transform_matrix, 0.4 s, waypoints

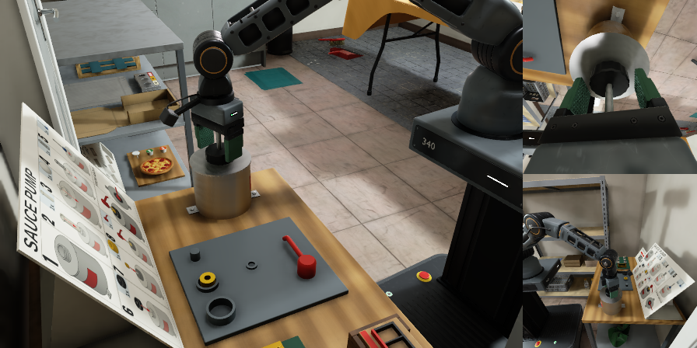R 602 -207 138, 0 0 -100, 31 -95 0, 72. Camera 910 535 577, -40 -74 -54, -87 49 -2
matrix: 0.951 0.310 0.000 0.602 0.310 -0.951 -0.003 -0.207 -0.001 0.002 -1.000 0.138; gripper: 0.072

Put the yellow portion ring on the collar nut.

matrix: 0.941 0.312 0.132 0.609 0.309 -0.950 0.045 -0.198 0.139 -0.001 -0.990 0.190; gripper: 0.042
